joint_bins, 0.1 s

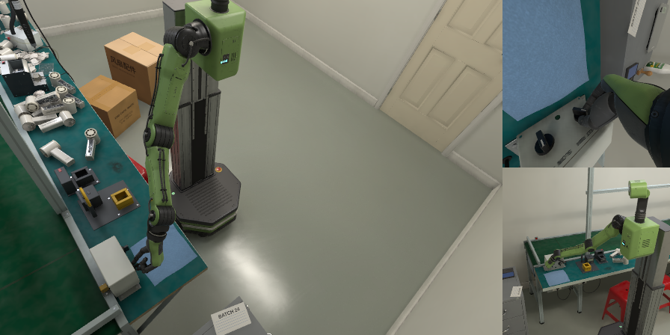R joints 23 34 43 -45 -41, 466 -612 823, -28 -76 -59, 85 9 -52, 4, tips 15 32 125, 16 60 125, 6 43 74, -10 40 66. Torso joints 815. Camera 924 -677 1892, -41 50 -76, 64 76 15

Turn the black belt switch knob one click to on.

128 128 129 128 128 6 128 130 128 127 130 128 128 128 128 128 128 128 128
